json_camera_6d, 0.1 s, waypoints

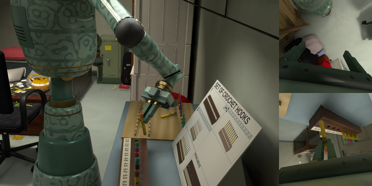R 17 93 1138, -52 78 -34, 75 23 -62, 10. L -258 -95 1823, -3 95 31, -62 -26 74, 110. Base. Camera 566, 2 -95 -31
{"right": {"position": [0.017, 0.093, 1.138], "rotation": [0.407, 0.577, 0.708, 0.748, 0.234, -0.621], "gripper": 0.010}, "left": {"position": [-0.258, -0.095, 1.823], "rotation": [-0.785, 0.174, -0.595, -0.619, -0.259, 0.741], "gripper": 0.110}, "base": [0.000, 0.000, 0.000]}

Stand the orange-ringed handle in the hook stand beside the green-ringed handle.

{"right": {"position": [0.011, 0.100, 1.099], "rotation": [0.284, 0.673, 0.683, 0.817, 0.203, -0.539], "gripper": 0.000}, "left": {"position": [-0.258, -0.095, 1.823], "rotation": [-0.785, 0.174, -0.595, -0.619, -0.258, 0.741], "gripper": 0.110}, "base": [0.000, 0.000, 0.001]}
